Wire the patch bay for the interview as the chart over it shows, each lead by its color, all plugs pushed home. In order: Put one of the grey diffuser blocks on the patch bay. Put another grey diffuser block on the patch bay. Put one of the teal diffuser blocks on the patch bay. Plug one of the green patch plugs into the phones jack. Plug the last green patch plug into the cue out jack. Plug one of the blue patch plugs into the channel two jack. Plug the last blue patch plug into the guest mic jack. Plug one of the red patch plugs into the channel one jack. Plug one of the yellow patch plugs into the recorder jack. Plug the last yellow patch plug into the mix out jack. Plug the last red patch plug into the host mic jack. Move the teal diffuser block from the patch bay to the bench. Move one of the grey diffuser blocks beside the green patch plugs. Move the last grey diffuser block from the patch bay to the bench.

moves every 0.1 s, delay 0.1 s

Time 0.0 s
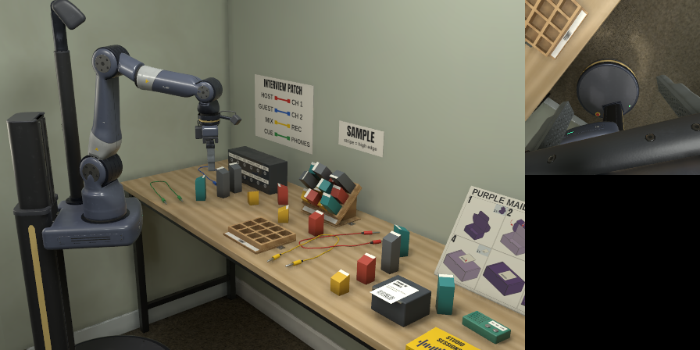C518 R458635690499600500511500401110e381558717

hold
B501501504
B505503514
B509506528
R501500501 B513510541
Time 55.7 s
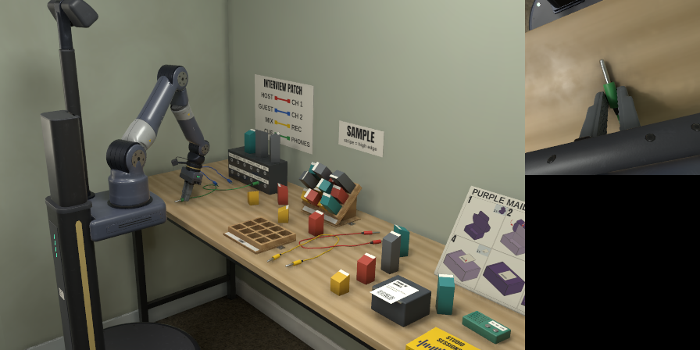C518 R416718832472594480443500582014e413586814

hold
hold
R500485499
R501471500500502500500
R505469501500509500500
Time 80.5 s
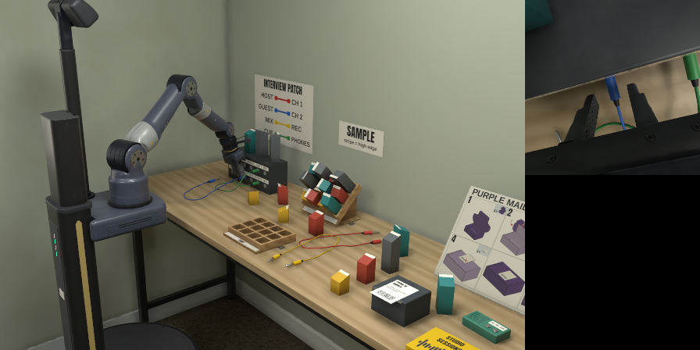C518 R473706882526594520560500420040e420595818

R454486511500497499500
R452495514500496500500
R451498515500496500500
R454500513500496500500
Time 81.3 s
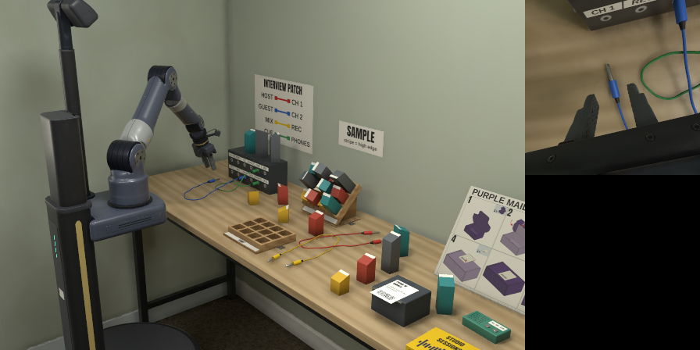C518 R439702891526594523567500426040e402588821

hold
hold
R501509499
R502520499
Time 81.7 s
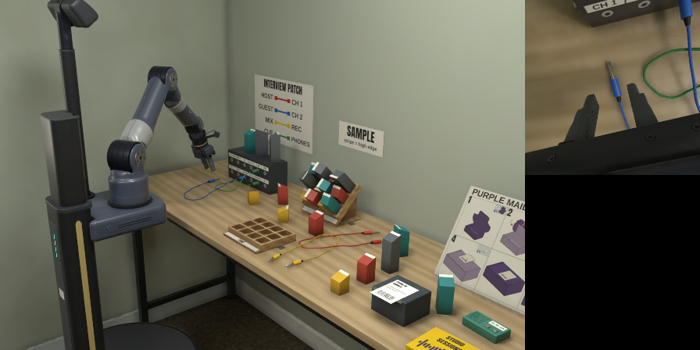C518 R439704891525594523567500426040e402588822

R502526499
R501527499
R501521499
R500513499
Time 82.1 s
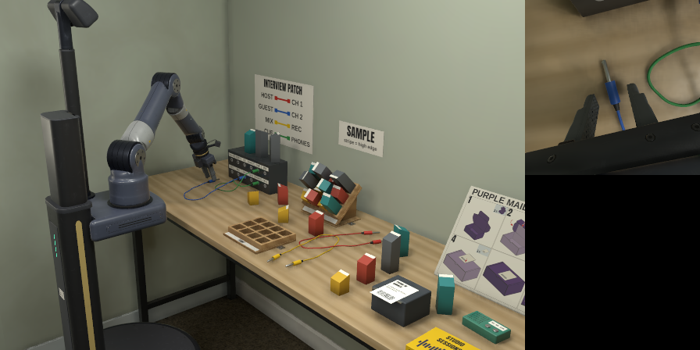C518 R440714891525594523567500426040e404595826

R499506498
hold
R500499499
hold
R500499499500500500460
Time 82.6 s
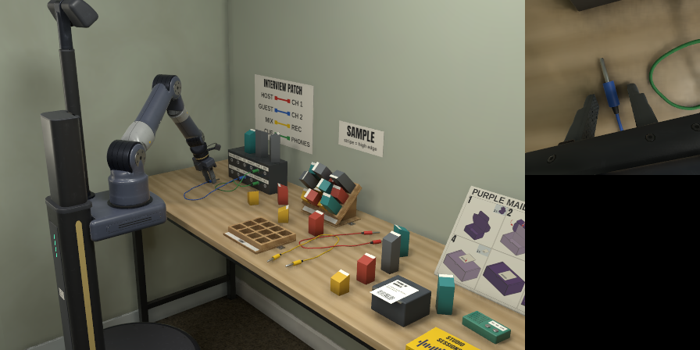C518 R440718891525594523567500426040e405597828

hold
hold
hold
hold
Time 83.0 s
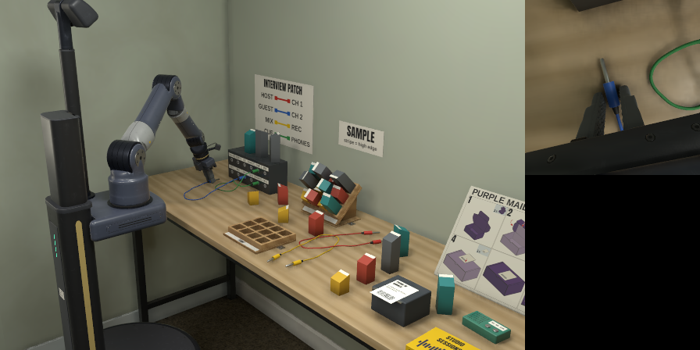C518 R440718891525594523567500426017e405597828

hold
hold
hold
R500486498
R502472497
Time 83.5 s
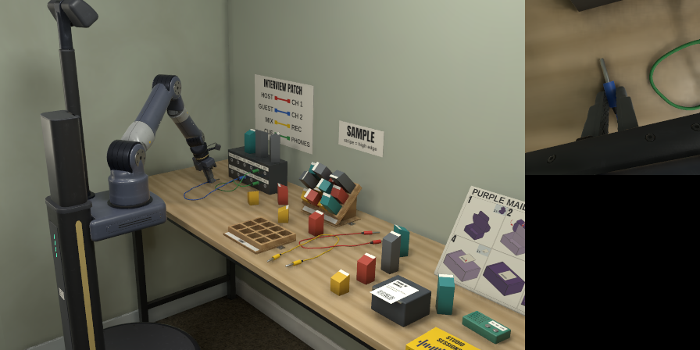C518 R440717891525594523567500426013e405597828

R510463489500501500500
R520464480500502500500
R528469473500503500500
R533475468500503500500
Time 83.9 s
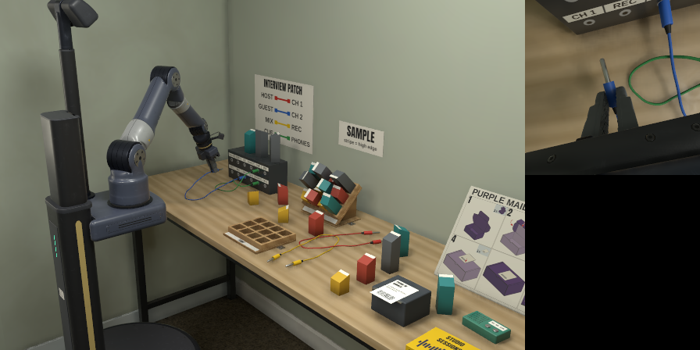C518 R444704887526594523566500425013e405588820

R535479466500503500500
R536479466
R536479466500503500500
R532482469
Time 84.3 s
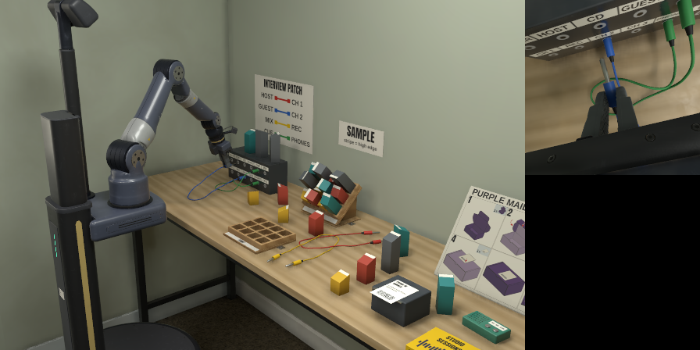C518 R461693871526594522563501422013e411580809

R528490481500502499500
R521499495
R510502501
R503501500
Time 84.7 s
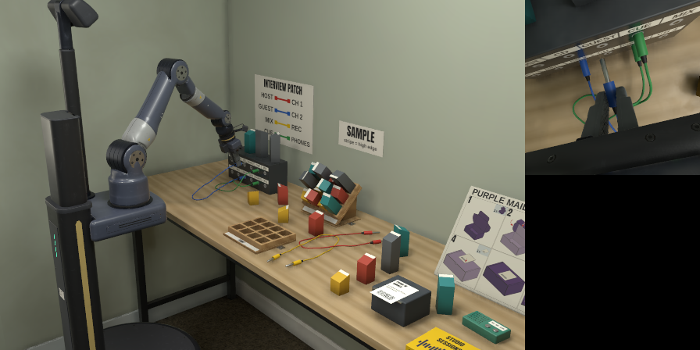C518 R472690865527594521560500420013e415579803

R500499499
hold
R500501500
R501509501
R504517502500501500500
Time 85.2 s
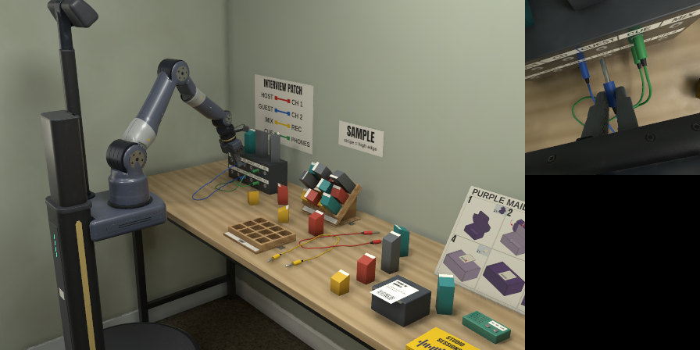C518 R473690865527594521560500420013e416579804

R508515505
R510508508500500500500
R509503507
R508500505
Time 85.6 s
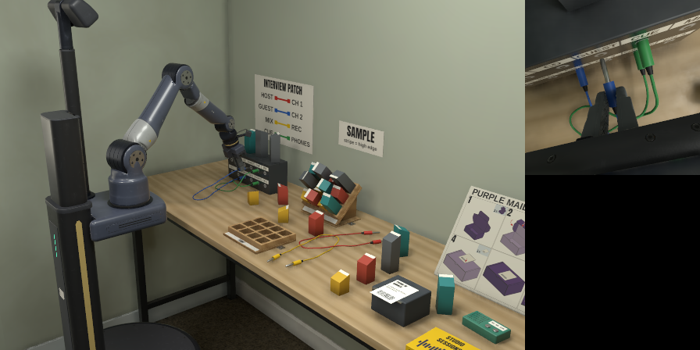C518 R475696867527594520560500420013e419584808

R505498503
hold
R500499499
hold
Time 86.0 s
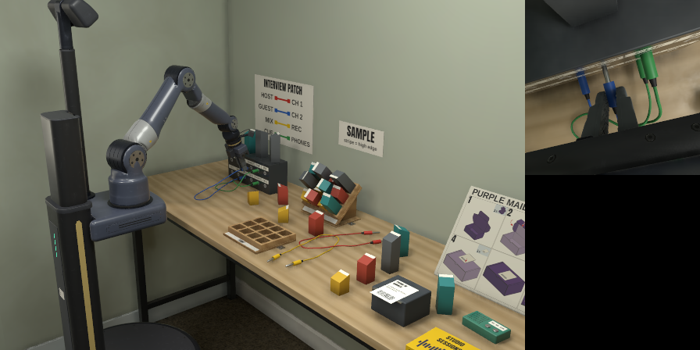C518 R478697869527594520560500420013e421586809

R501499499
R504499502
R508499505
R511499507
R511499507
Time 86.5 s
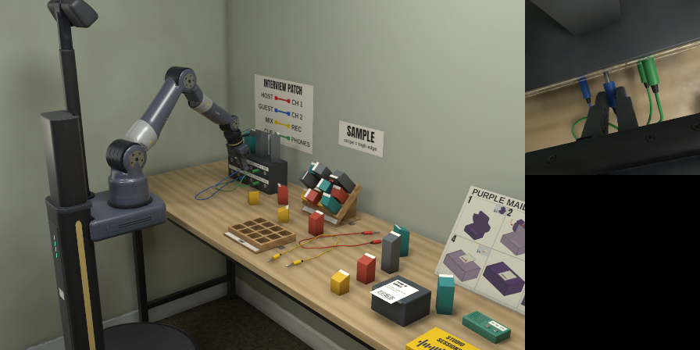C518 R480697871527594520560500420013e421587809

R511499508
R511499507
R507499505
hold
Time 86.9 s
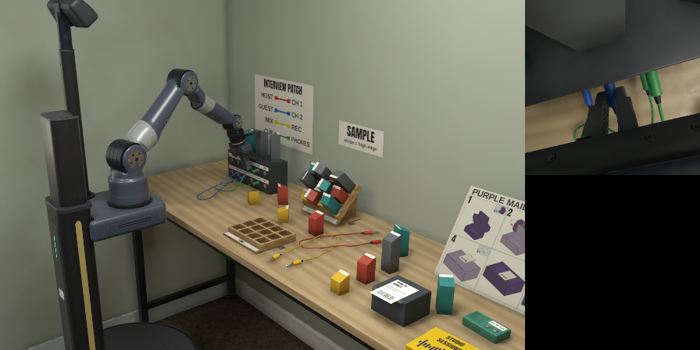C518 R482697872526595519560500420013e423590810

R502499501
R499499499
R499499498
hold
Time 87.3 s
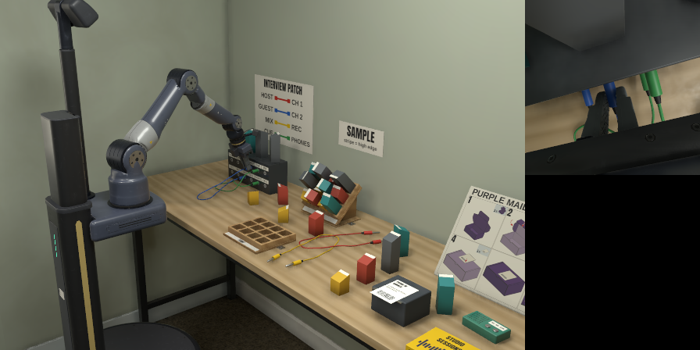C518 R482697872527594520560500420013e423589810

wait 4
R498498498
hold
hold
R498498498500500500521
hold
hold
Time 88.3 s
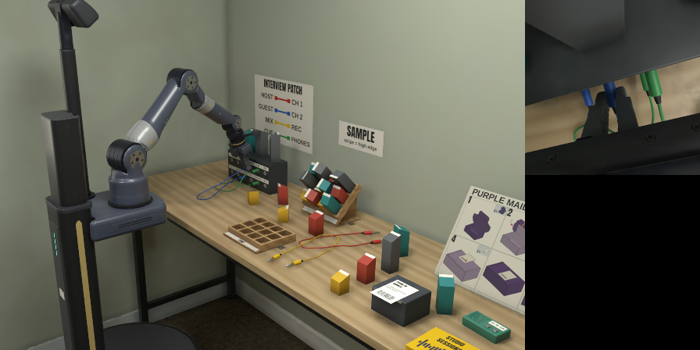C518 R482697872527594520560500420014e423589810

hold
hold
R500500499
hold
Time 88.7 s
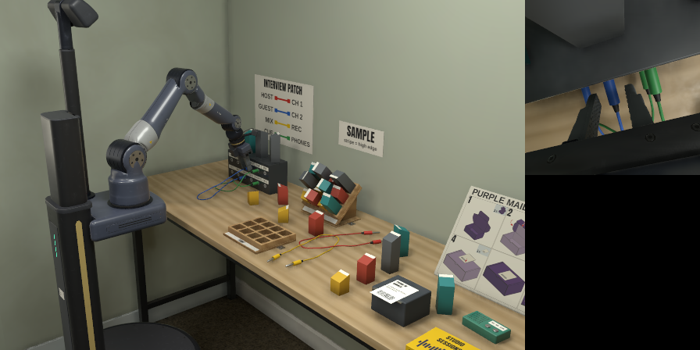C518 R482697872527594520560500420034e422589810

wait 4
R500499499
hold
hold
R497488497500500500506
R492477494500501500500
R482474485500504500500
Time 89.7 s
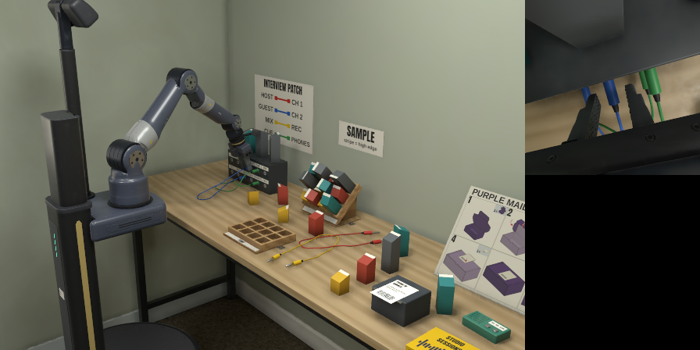C518 R482695872527594520560500420039e422588809

R474478477500508500500
R468489472500511500500
R465500469500513500500
R463504468500514500500
